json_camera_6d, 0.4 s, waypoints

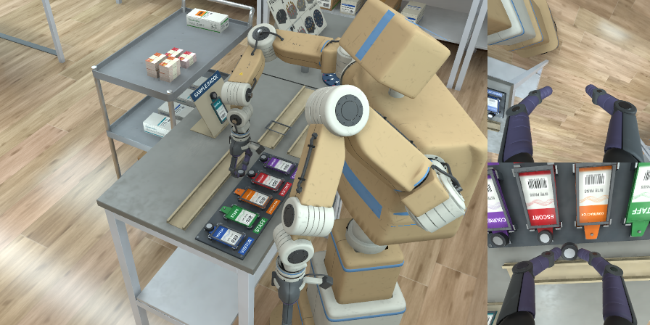R -10 27 1688, 1 75 66, -57 55 -61, 24, tips 0 -19 146, 0 21 146. L 94 329 1104, 0 75 66, -9 66 -75, 53, tips 0 35 146, 0 -35 147. Base. Camera 1204, 0 -75 -66
{"right": {"position": [-0.010, 0.027, 1.688], "rotation": [0.825, 0.372, -0.426, -0.566, 0.551, -0.614], "gripper": 0.024, "thumb": [0.000, -0.019, 0.146], "index": [0.000, 0.021, 0.146]}, "left": {"position": [0.094, 0.329, 1.104], "rotation": [0.996, 0.058, -0.068, -0.089, 0.658, -0.747], "gripper": 0.053, "thumb": [0.000, 0.035, 0.146], "index": [0.000, -0.035, 0.147]}, "base": [0.000, 0.000, 0.000]}

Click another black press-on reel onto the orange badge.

{"right": {"position": [-0.017, 0.077, 1.667], "rotation": [0.875, 0.317, -0.366, -0.484, 0.583, -0.653], "gripper": 0.009, "thumb": [0.000, -0.010, 0.143], "index": [0.000, 0.006, 0.141]}, "left": {"position": [0.094, 0.330, 1.104], "rotation": [0.996, 0.057, -0.069, -0.089, 0.660, -0.746], "gripper": 0.053, "thumb": [0.000, 0.035, 0.146], "index": [0.000, -0.035, 0.147]}, "base": [0.000, 0.000, 0.000]}
